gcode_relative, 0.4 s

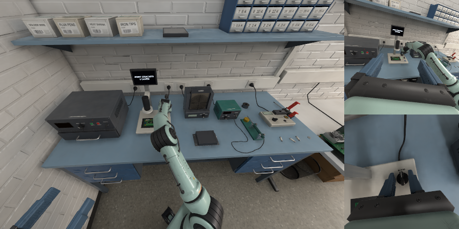R 512 -534 57, 43 -39 -81, -70 -71 -3, 36. L 235 68 354, 49 -87 -7, -87 -49 -1, 94. Camera 10 -61 703, 47 -53 -70, -75 -66 0

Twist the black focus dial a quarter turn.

T1 G91 G1 X-31.0 Y13.2 Z43.2 A-2.7 B-3.3 C6.0 S89.2
